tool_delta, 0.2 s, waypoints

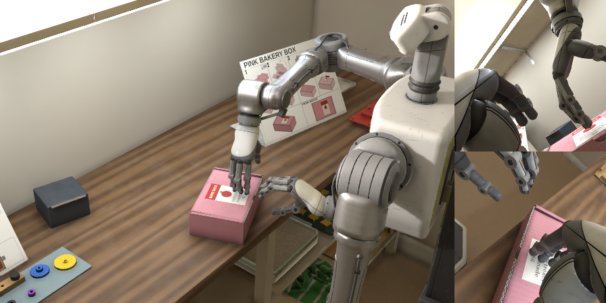R 88 948 1445, 16 97 19, -40 24 -88, 104, tips 9 -10 133, 25 113 135, 7 113 136, -11 113 131. L 131 936 1304, -80 55 25, 52 84 -16, 49, tips 13 -18 134, 25 -83 135, 7 -84 135, -11 -84 132. Base. Camera 1063, 1 52 86, 100 -2 0

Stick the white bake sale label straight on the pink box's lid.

R502504514499500501500t499500500i500499500m500500500r500501500 L500500500501501500500t499500500i500500500m500500500r500499500 B500500500
